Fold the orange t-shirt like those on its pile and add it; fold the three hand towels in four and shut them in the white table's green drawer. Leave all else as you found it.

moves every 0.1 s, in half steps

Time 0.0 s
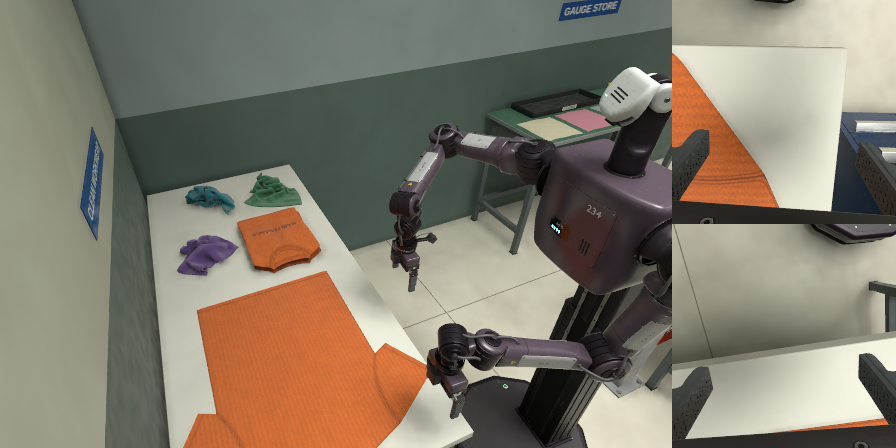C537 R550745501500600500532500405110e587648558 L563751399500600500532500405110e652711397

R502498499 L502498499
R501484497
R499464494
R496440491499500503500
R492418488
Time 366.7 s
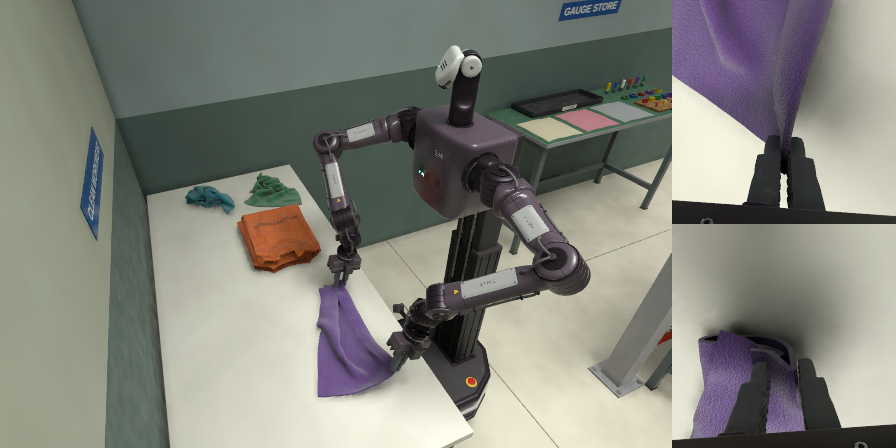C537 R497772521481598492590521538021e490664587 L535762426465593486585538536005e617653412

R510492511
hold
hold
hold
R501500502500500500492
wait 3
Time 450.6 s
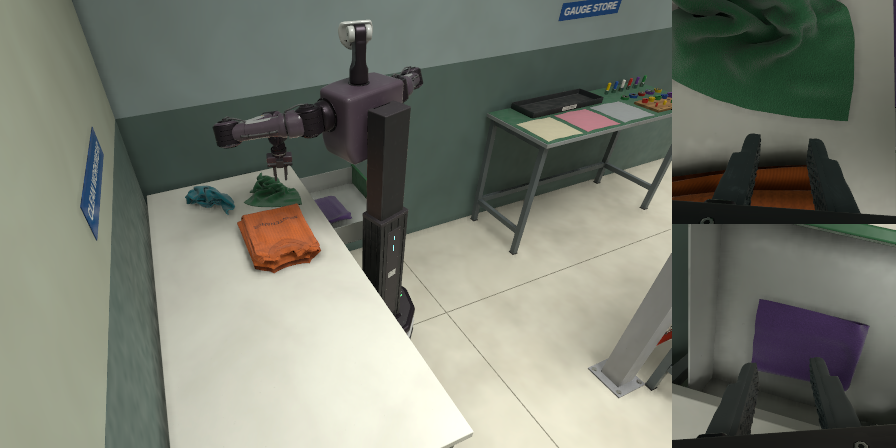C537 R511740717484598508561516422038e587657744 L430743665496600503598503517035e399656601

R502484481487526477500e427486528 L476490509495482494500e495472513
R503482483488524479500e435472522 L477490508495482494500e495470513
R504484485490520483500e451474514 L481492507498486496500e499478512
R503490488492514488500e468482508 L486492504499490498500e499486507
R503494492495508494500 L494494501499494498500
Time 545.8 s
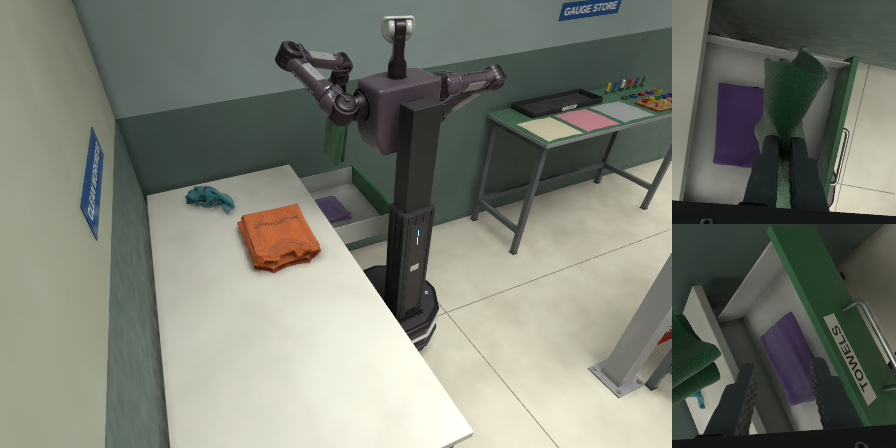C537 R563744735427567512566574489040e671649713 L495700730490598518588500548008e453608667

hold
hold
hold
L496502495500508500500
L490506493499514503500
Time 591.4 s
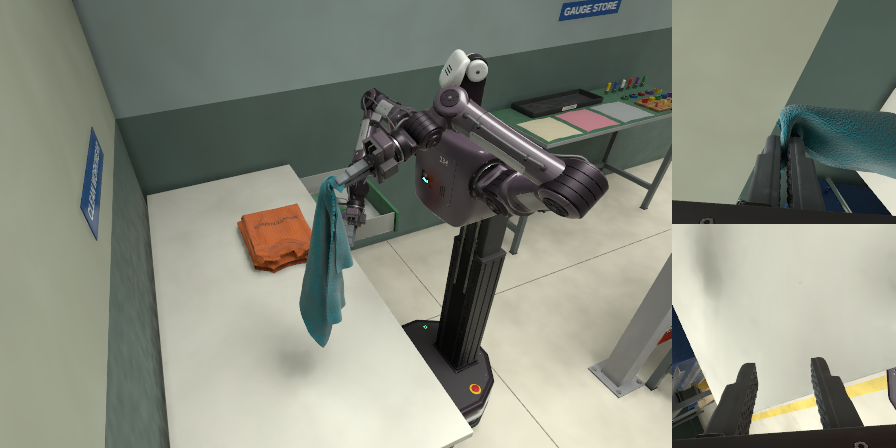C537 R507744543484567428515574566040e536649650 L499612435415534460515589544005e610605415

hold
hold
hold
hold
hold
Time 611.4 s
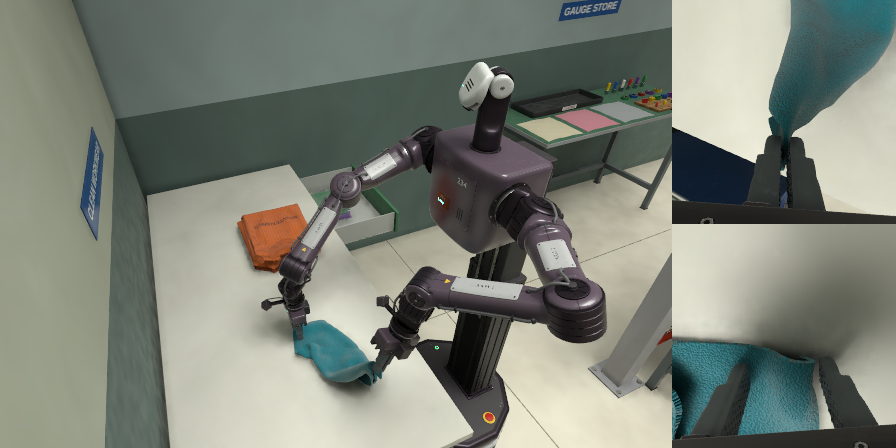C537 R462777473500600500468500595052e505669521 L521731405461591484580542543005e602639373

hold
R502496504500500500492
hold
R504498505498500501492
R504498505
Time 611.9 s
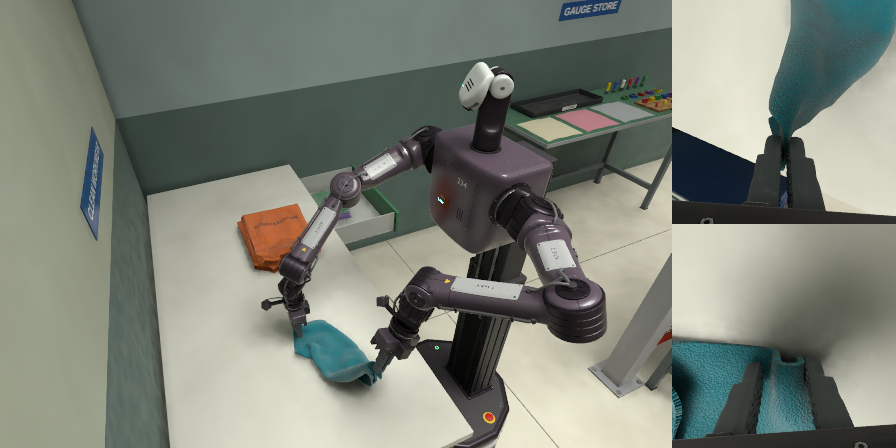C537 R462777473500600500468500595030e505668522 L521731405461591484580542543005e602639373

R503498505500500500492
hold
R504498503500500500492
hold
R504498503500500500494
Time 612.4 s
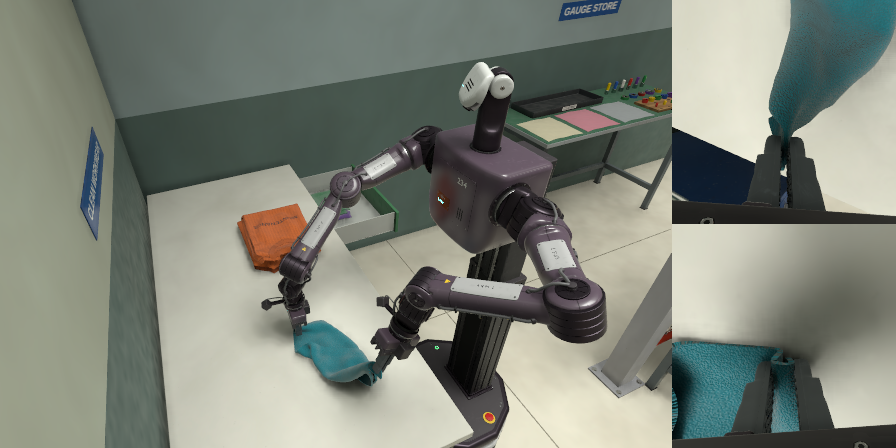C537 R462777473500600500468500595015e505668521 L521731405461591484580542543005e602639373

hold
R503498505500500500495
hold
R503498505500500500497
hold
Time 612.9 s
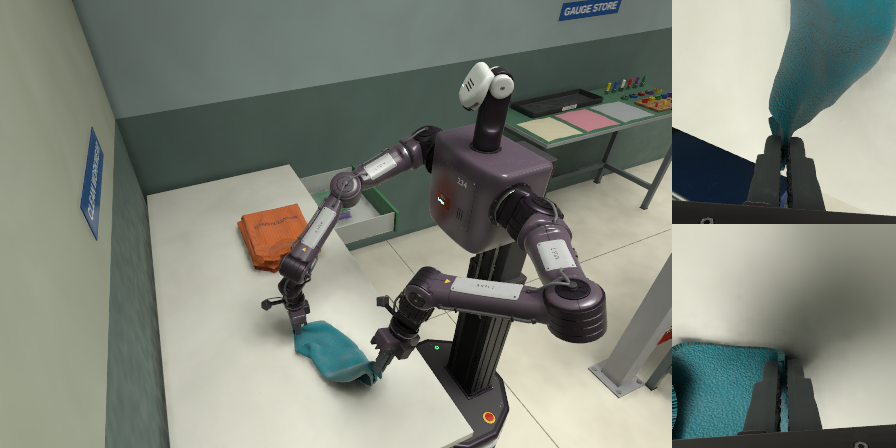C537 R462777473500600500468500595005e505668521 L521731405461591484580542543005e602639373

hold
hold
hold
hold
R501482506498500505500 L501492497498500501500
R501464511496498511500 L500486491497500504500
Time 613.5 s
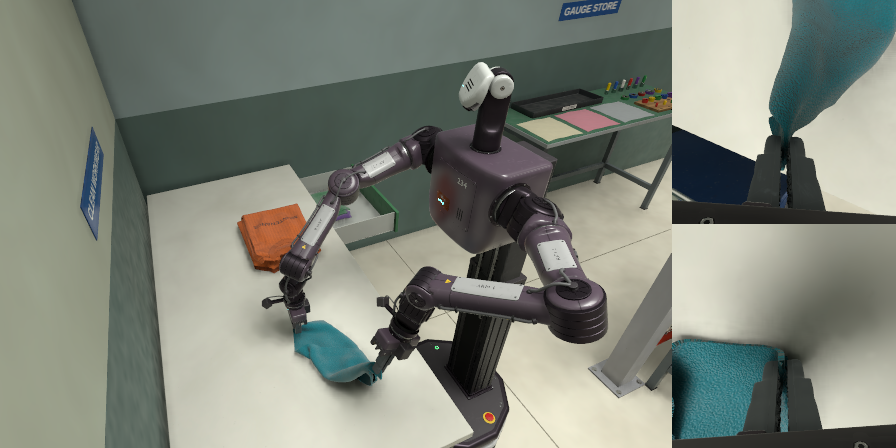C537 R461775473498600499468500595005e504667523 L521730404460590484580543543005e603639373

R499442516495498513500 L498478486498500505500
R500428518493498514500e472444564 L494474483498500505500
R500422518493496514500 L493470481496500506500
R501422517493496514500 L492470482496500506500
R500422520493498514500 L491470485496500506500
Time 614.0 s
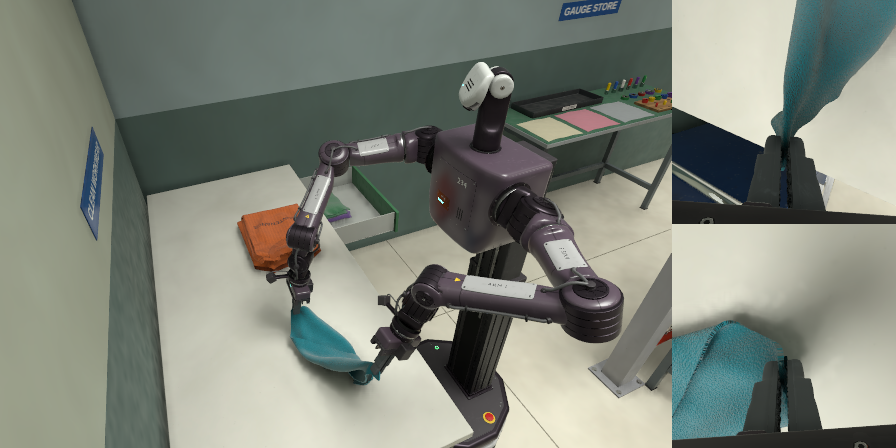C537 R461755478484598493466501594005e496652542 L519723399455588481577548542005e608638372

R500424520493498514500 L490470487496500506500
R501424522493498519500 L488468488496500506500
R501422522492498521500 L486468489496500506500
R501422522492498521500 L486466489497500508500
R501424522492498521500e509462547 L486466489497500508500
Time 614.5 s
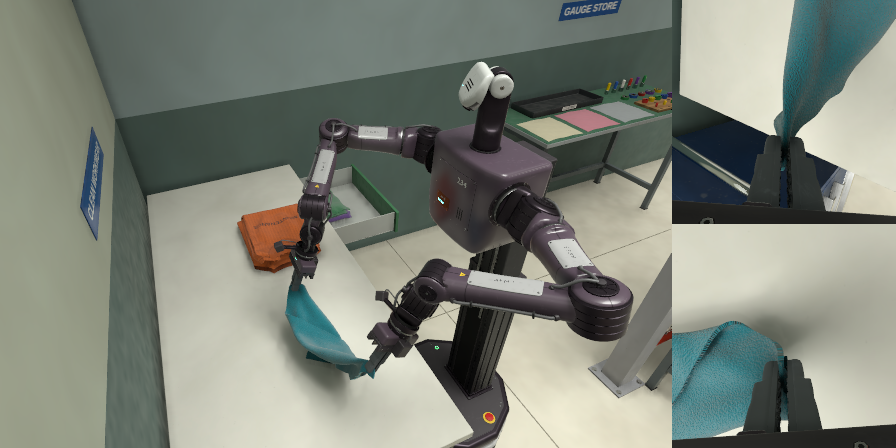C537 R461734483466593486464501593005e497641559 L515715395450584479574554541005e611637372

R503424521494498520500 L484466490496500506500
R504424522493498519500 L484466490496500506500
R504424522493498519500 L485466492496500506500
R505424524493498519500 L483464492496500506500
R505422524492498517500 L483464492496500506500
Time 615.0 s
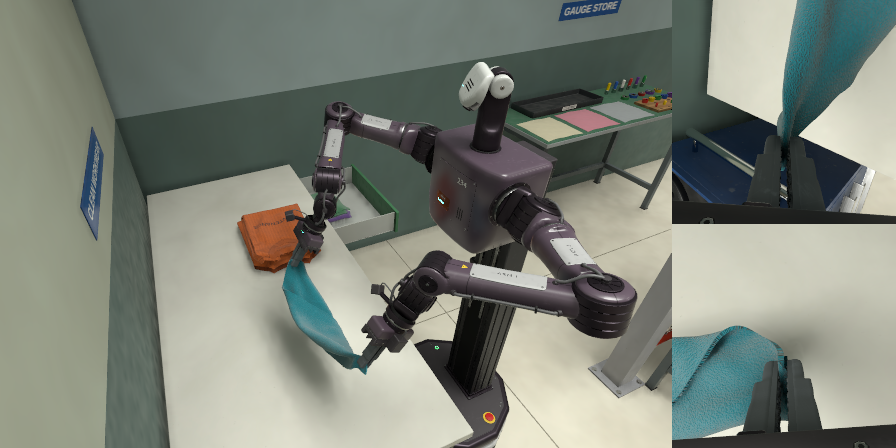C537 R462713489450584479462500593005e501633573 L510706392446581477571559539005e612636372

R507426523494498516500e520474539 L485466492496500506500
R504440518495500513500 L487472495498500505500e496488502
R504456514498500510500 L491480495
R503478507 L495490498499500503500
hold
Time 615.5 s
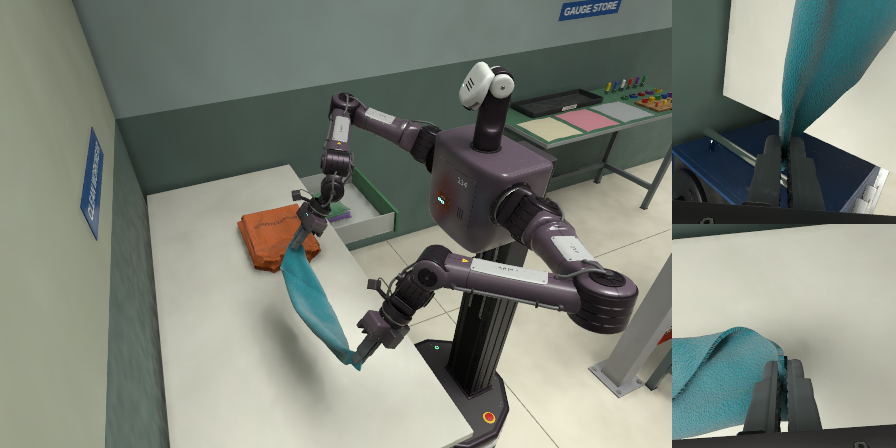C537 R462701492443579477462500592005e505628581 L507701390443579476569561538005e612634373

R501498502 L503498501
hold
hold
hold
hold
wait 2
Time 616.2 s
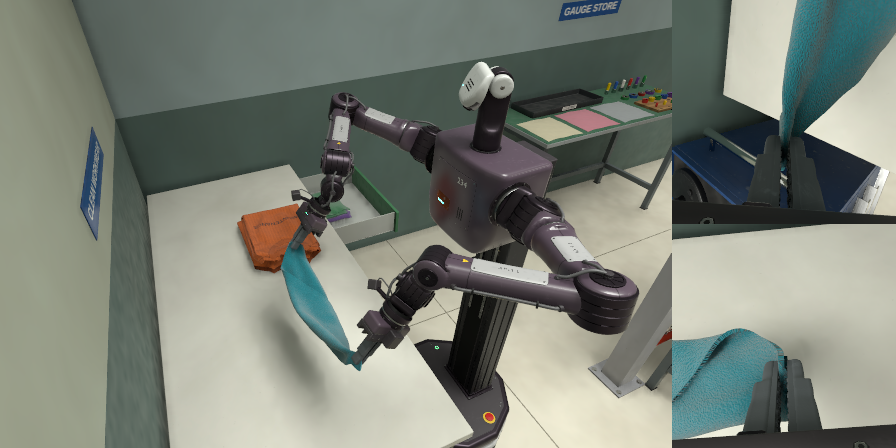C537 R462701492443579477462500592005e505628581 L507701390443579476569561538005e612634373

hold
hold
R502500499
hold
hold
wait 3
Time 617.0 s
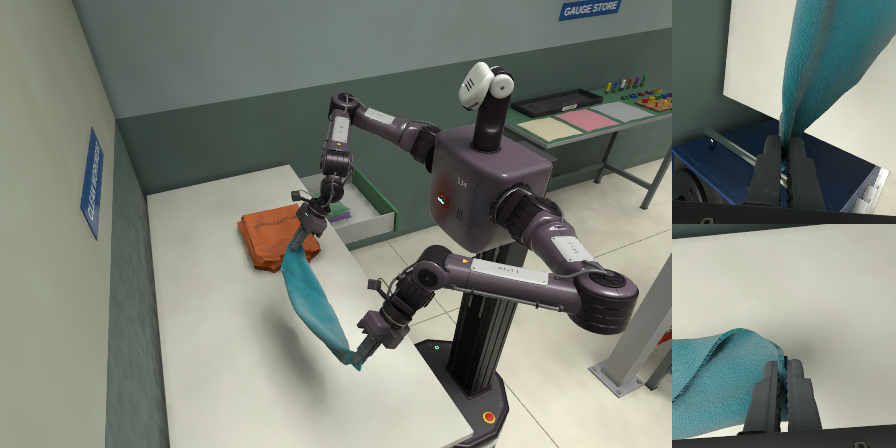C537 R462701492443579477462500592005e505628580 L507701390443579476569561538005e612634373

hold
hold
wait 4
R490502498498498501500 L489502496
R478506495 L476508491
R464516495499500503500 L462516485499500503500
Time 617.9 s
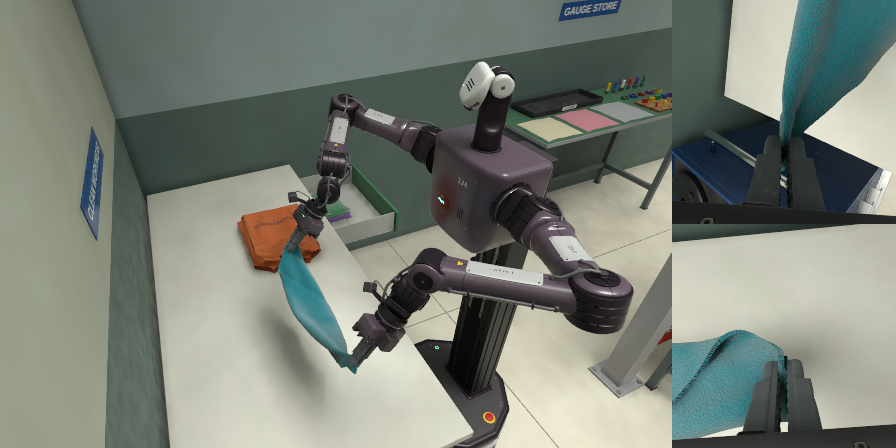C537 R459702491443578476461500592005e505629580 L503703389443579476569561538005e609634373

R459526493 L453524480
R464536495499500503500 L458536482498502505500
R475544498497498504500 L470544488
R497548508 L496548497499500503500
R520550515 L520548510502500499500
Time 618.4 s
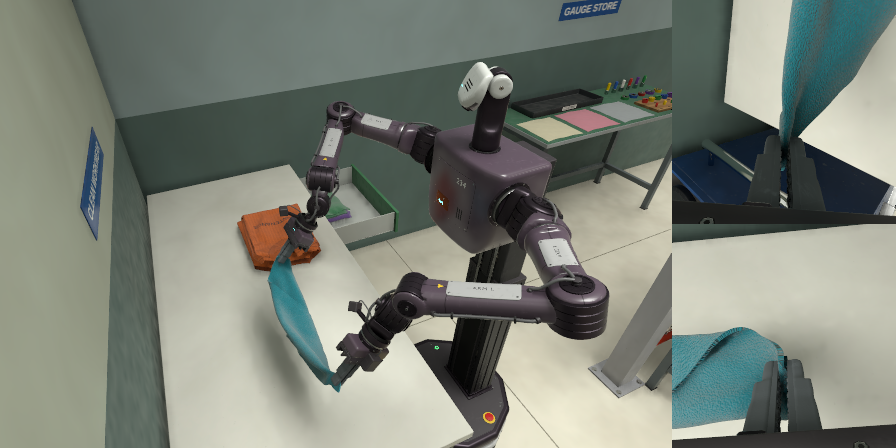C537 R452714491441577475461500592005e503635579 L496715386442578476568563538005e603637373

R537546518500500500500 L539544517501500497500
R547538520e501512506 L547540520500500496500e510506498
R550536521501500497500e501510506 L550536521503500496500
R550536521e502514510 L550536521503500496500
R551536520501500497500e502518510 L551536520502500495500
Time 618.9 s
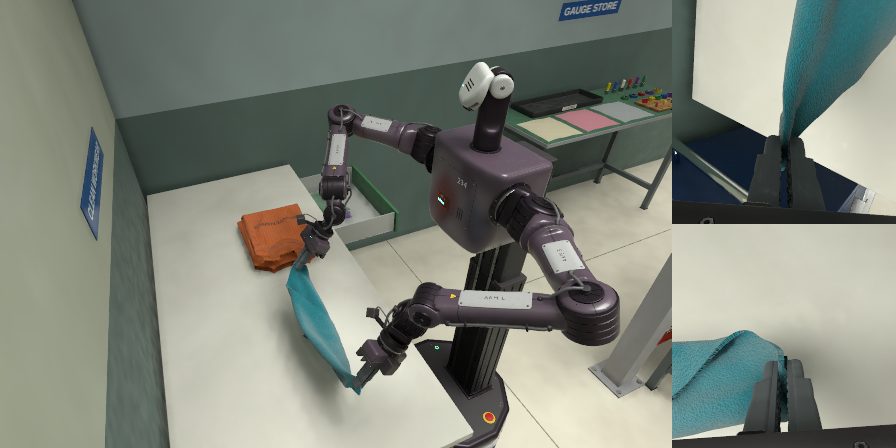C537 R463725495442578476461500592005e504639582 L507725390444580478570560539005e608640372

R550536521501500497500e502516508 L550536521502500495500
R550538521500500496500e499516507 L550538523502500495500
R550540521500502496500e499514503 L550540521501500493500
R548540522501502493500e501516502 L547542520503500492500e511520495
R547542520500502491500 L548544522505500491500e511522499
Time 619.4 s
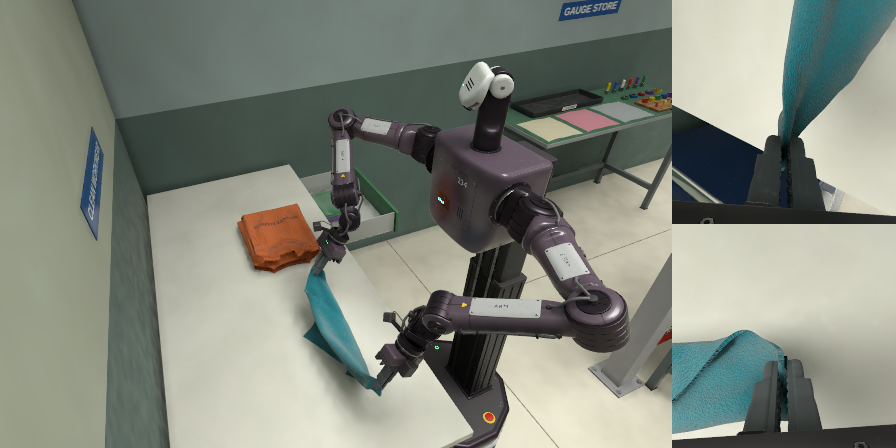C537 R478737501446581477463502593005e504643584 L521737396450584480574553540005e613644371

R547542520500504491500 L549542519504500489500e505516497
R550540521501504493500 L547540520504500489500
R547540520501504493500 L548542522504500489500
R547540520500504491500e503528507 L547544520504500489500
R547538520499504489500e509534514 L547544520506500489500e508522503
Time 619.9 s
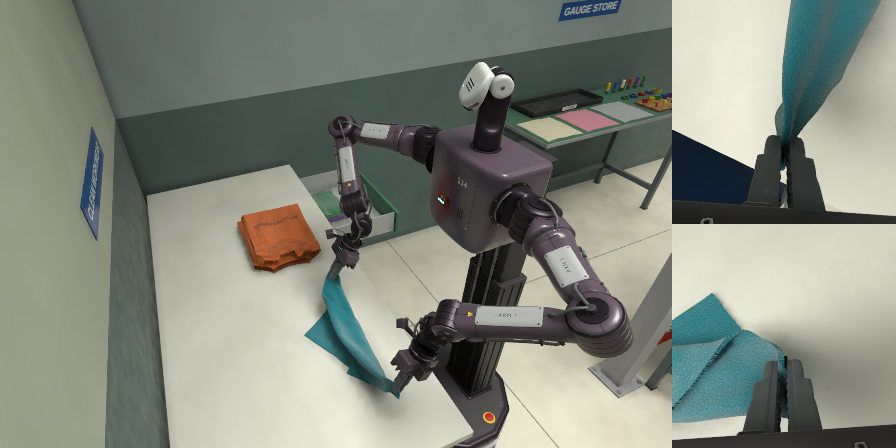C537 R489747506451585480467503594005e505649586 L533748401458589482579546542005e615648371

R547538520499506489500 L547544520506500489500e503520501
R548538522499508489500 L549546519507500486500e494514501
R547538520500508487500 L547546520508500483500e483512501
R545536521500510487500 L547548520509500481500e476510500
R542534520500510487500 L544546519508500479500
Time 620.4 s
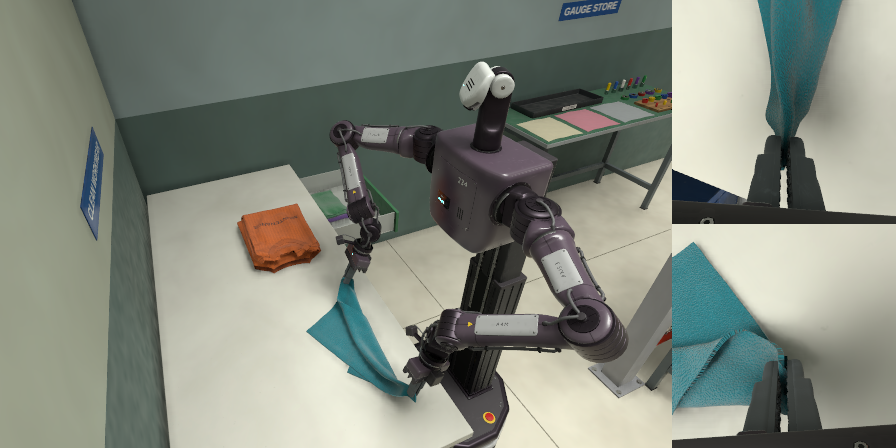C537 R503759512460590483475507597005e506655587 L547762407473596489585529545005e614653371

R536526516501510488500 L536538516507500481500
R526518512500508491500 L526526512505500487500
R514508507499504494500 L516512506503500492500
L505502502
hold
hold
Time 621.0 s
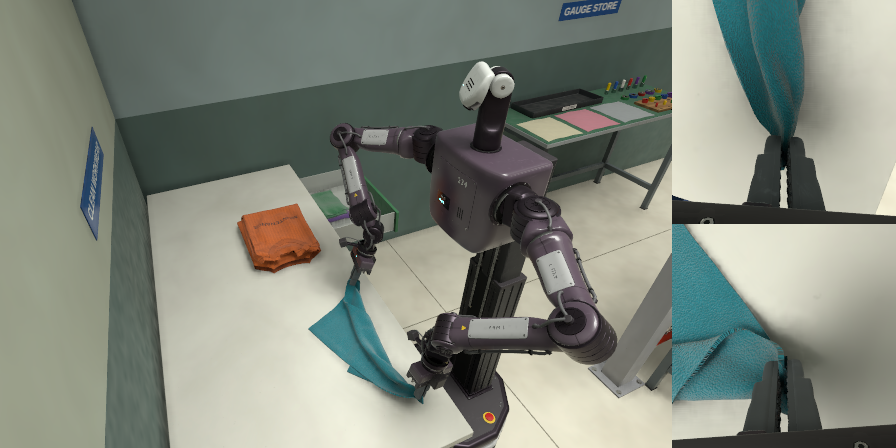C537 R507762513465593485480508598005e506658587 L551767408481598492587520545005e609655372

hold
hold
hold
R500500500
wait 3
R502486499
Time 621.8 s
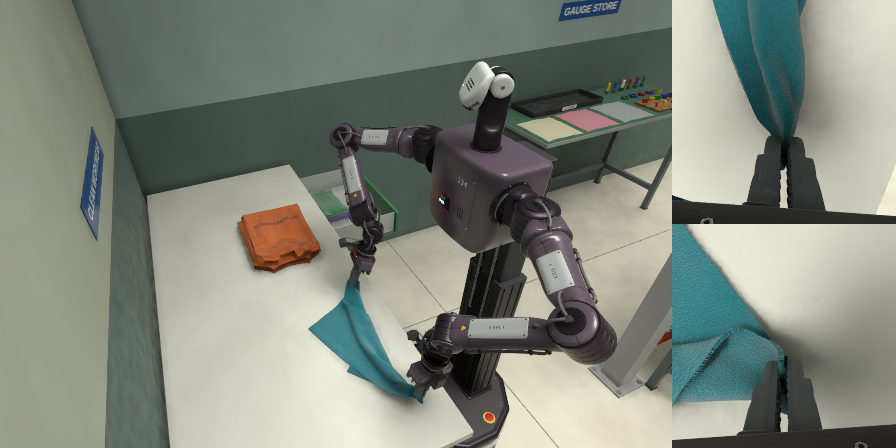C537 R507762513465593485480508598005e506658586 L551767408481598492587521545005e609655372

R500470496
R497454493502498499500
R498442490504498498500
R501436488504498498500
R503438488503498496500
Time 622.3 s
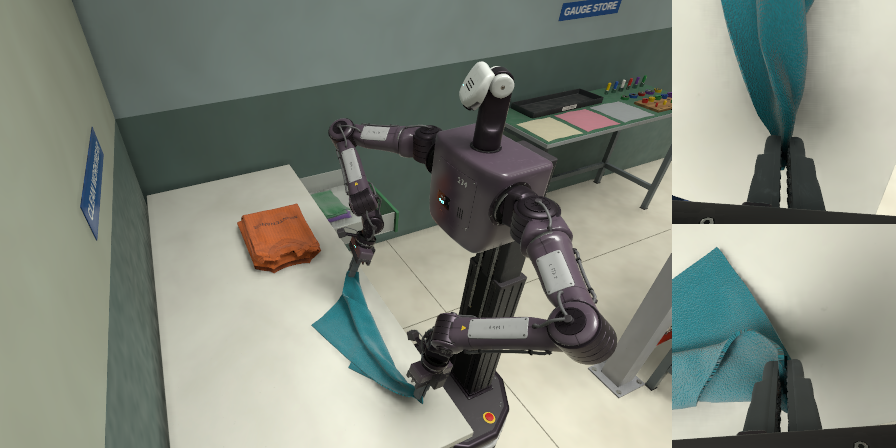C537 R507748510467593486478507597005e505653585 L551767408481598492587521545005e609655372

R504438485503498496500
R507438486504498498500e484466470
R508438485504498498500e487462468
R510438484e487452468 L503498501
R512438483501498497500e493432466
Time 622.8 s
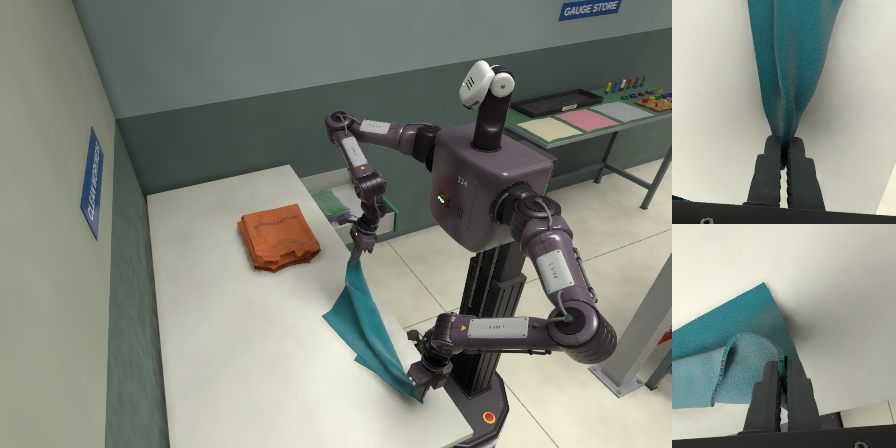C537 R508730506469594487477506597005e502643579 L551767408481598492587520545005e609654372

R515440484503498496500e497422466
R517440483503498496500e504420467
R518440483e511420466
R518452487502498499500e512434474
R514468491502498499500e509460482
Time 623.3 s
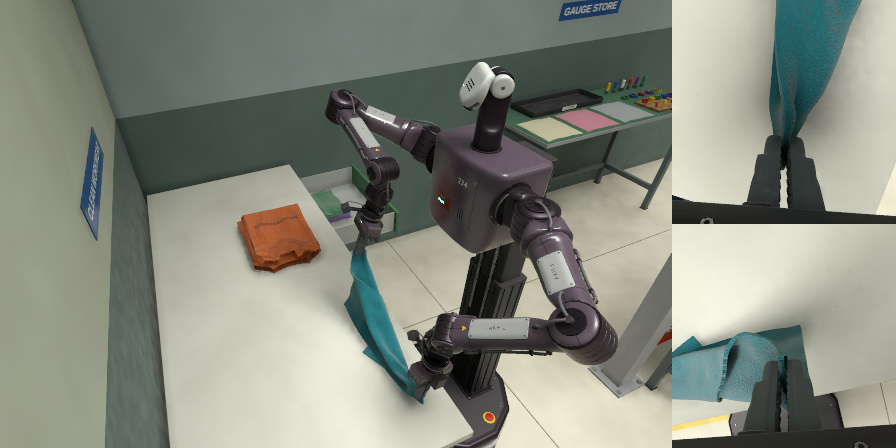C537 R512716501471595488475504597005e503622570 L551767408481598492587521545005e610655372

R507484497
hold
hold
hold
R501498502
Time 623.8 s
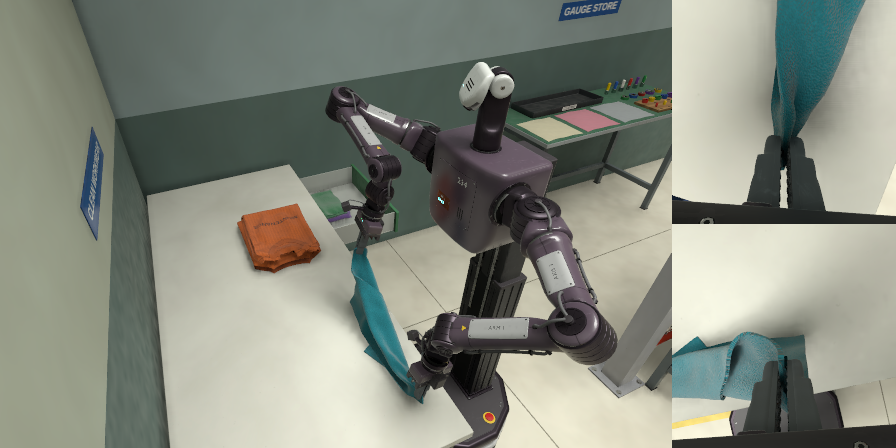C537 R513715501471595488475504597005e504620569 L551767408481598492587521545005e610655372

hold
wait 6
R488498497 L495494498
R470498492499498503500 L485488496499500503500
R451498485498498505500 L474484492
R438496481497498508500 L468480488499500503500
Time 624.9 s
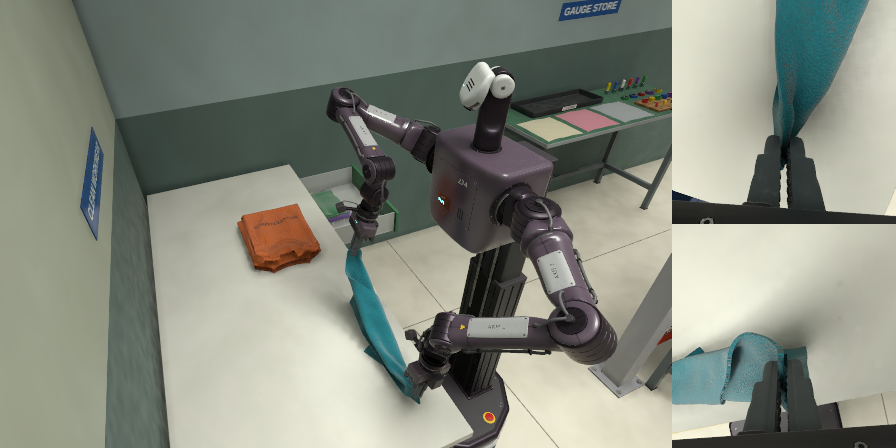C537 R506715498470594488474504596005e504621570 L548765407480598492586522545005e609654372

R431496479497498508500 L465476486497500504500
R431496479497498508500e499502498 L465476486498500505500
R433496480497498508500 L465476486498500505500
R433496480498498510500 L465476486498500505500
R433496479496498511500 L465476486498500505500
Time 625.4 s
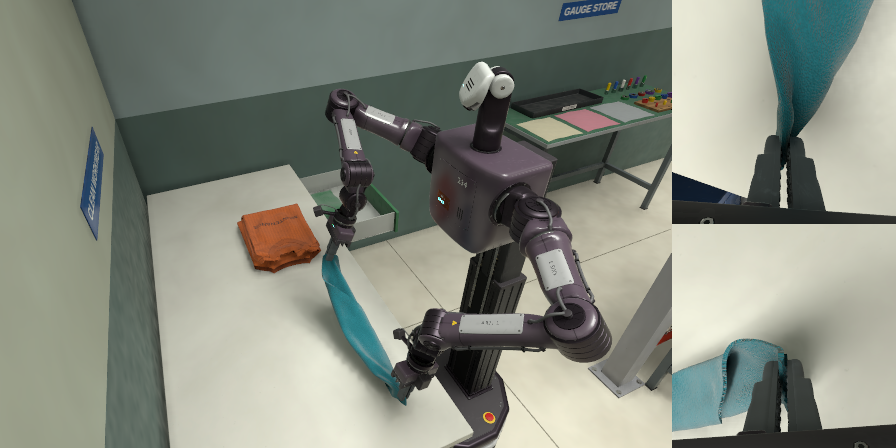C537 R487714492463592485472504596005e503622570 L537759403475596490585526545005e607652372

R431496479494498511500 L463476487496500506500
R431496479494496516500 L462476485495500509500
R440498484494496516500e497506493 L467478487495500509500
R475514503496500511500
R513532523497502504500 L504500503500500500500
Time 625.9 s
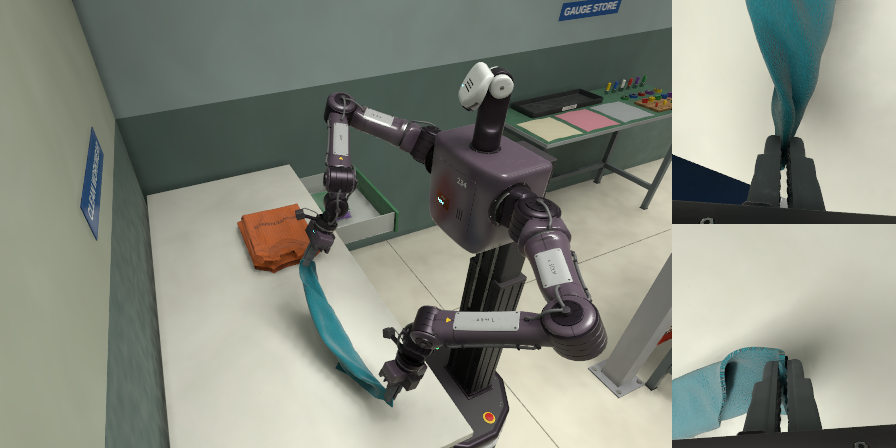C537 R471715488453586481470505595005e502625569 L529754399470595488584532544005e605651372

R534544535499502498500 L515508508501500497500
R540548539500502496500 L519512509501500497500
R541550536500502496500 L519512509501500497500e496498500
R542552533500502496500 L518512509501500497500
R543550531500502496500 L518510509503500496500
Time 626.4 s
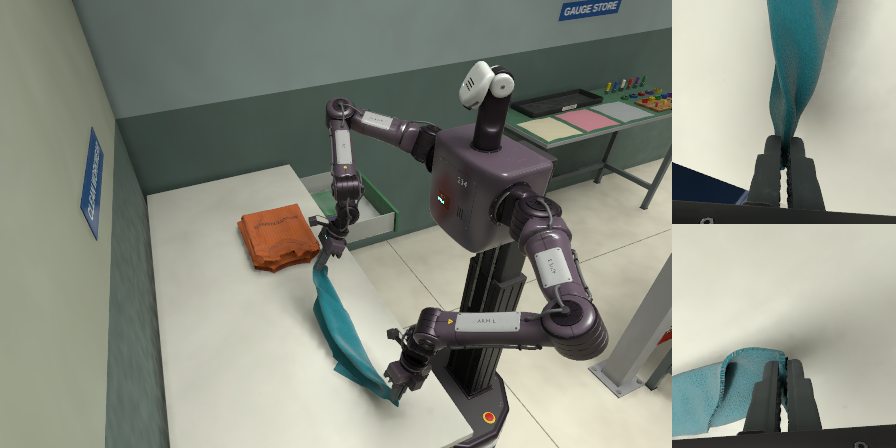C537 R481729497456588482472506596005e502631575 L533757401472595489585530544005e605651372

R544552532499502494500e500542520 L519510509503500496500
R543552531500504491500e500546520 L519510509500500496500
R544552532503504488500e499538512 L519508509500500496500
R545550530505504487500e501544513 L519508509502500495500
R547552529503504488500 L521510508
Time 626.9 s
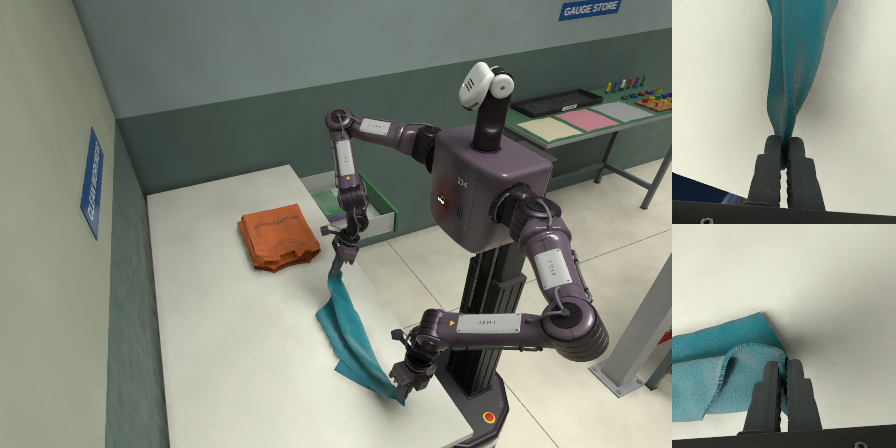C537 R493743505463592485476506597005e502642579 L538760403476597490586525545005e606652372

R546552527503504488500 L519508509501500497500
R546552527503502488500 L519508509503500496500
R546552527503502488500e506540513 L519508509502500495500
R545550525504504489500e508544512 L519508509e495502498
R536540521503504492500 L517506508501500497500
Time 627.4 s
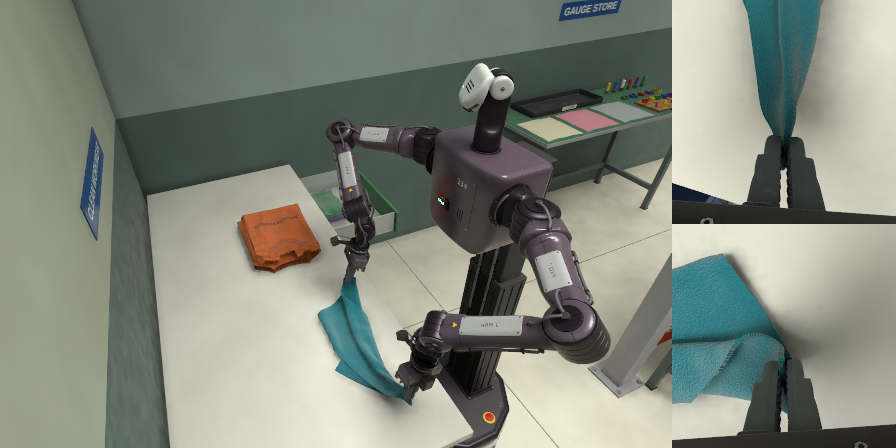C537 R505758512474596489479506598005e503653582 L543763405479598492586522545005e607653372

R526528514502502495500 L511504506
R515516508
R506504504499502498500
L503498501
hold
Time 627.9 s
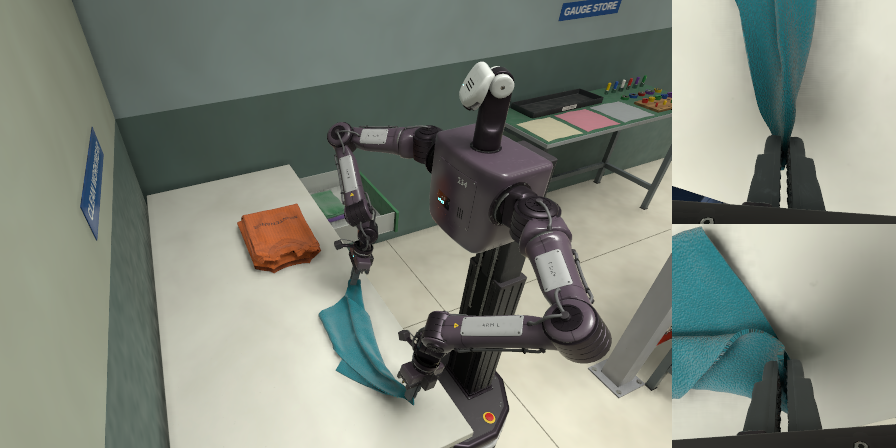C537 R508762514476597490481506598005e504655583 L544764406480598492587521545005e607653372

hold
hold
L510516502503500492500
L519536502506500484500
L523542502507500481500
L521538503507500481500
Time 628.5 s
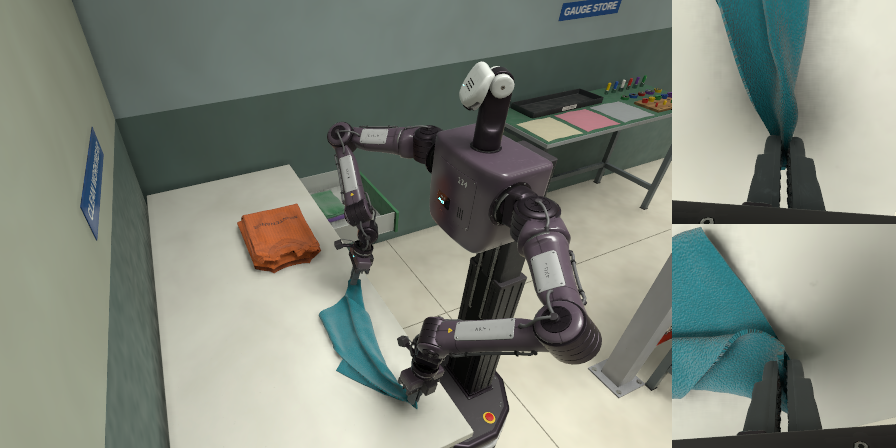C537 R508762514476597490481506598005e504655583 L547770406489599496588512546005e603655373

L512522503
hold
L504498500
hold
hold
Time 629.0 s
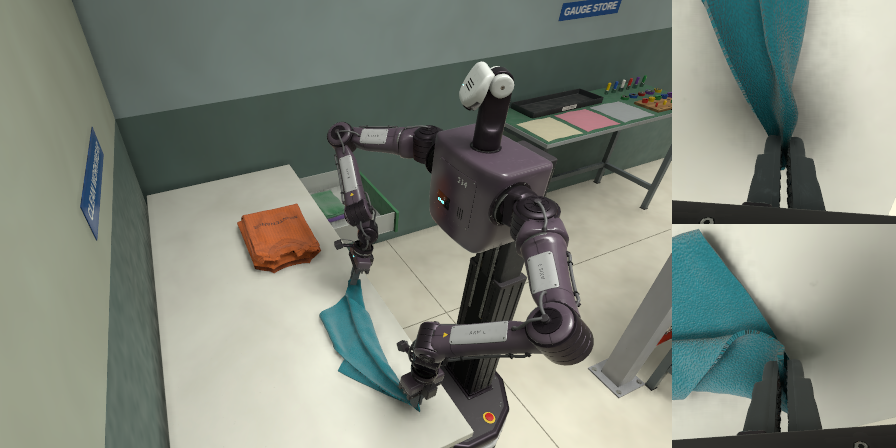C537 R508762514476597490481506598005e504655583 L549773406494600497588507546005e601657373

hold
L500500500
hold
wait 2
L503498501500500500529
hold
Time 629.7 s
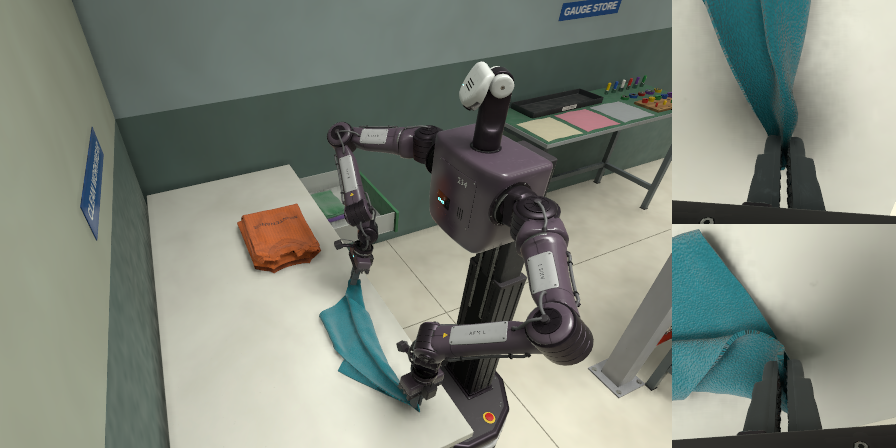C537 R508762514476597490481506598005e504655583 L549773406493600497588507546005e601657373

hold
hold
hold
hold
hold
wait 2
